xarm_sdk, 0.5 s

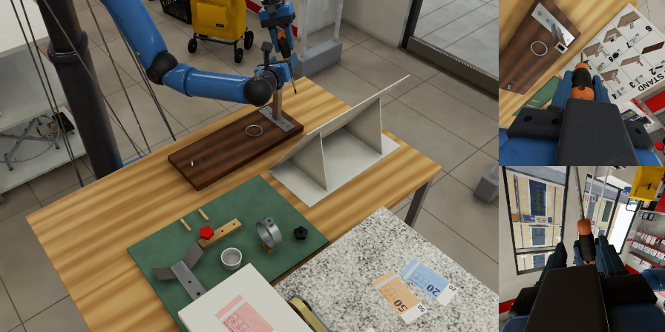R 572 -318 299, 48 86 -17, -85 40 -35, 56. L 583 -265 313, 23 -27 -93, 89 -34 31, 33. Base. Camera 316 -1479 1073, 9 69 -72, 99 -14 -1
right.set_servo_cartesian([572.4, -317.6, 298.7, -116.7, 67.1, -54.2])
right.set_gripper_position(503)
left.set_servo_cartesian([583.2, -265.4, 312.9, 161.4, 9.4, 65.7])
left.set_gripper_position(297)
base.move(0.0, 0.0, 0.0)

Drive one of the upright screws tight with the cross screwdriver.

right.set_servo_cartesian([559.8, -340.3, 302.5, -116.7, 67.1, -54.1])
left.set_servo_cartesian([559.8, -218.2, 253.1, 176.4, 1.9, 105.3])
left.set_gripper_position(1)
base.move(-0.1, 0.0, 0.0)
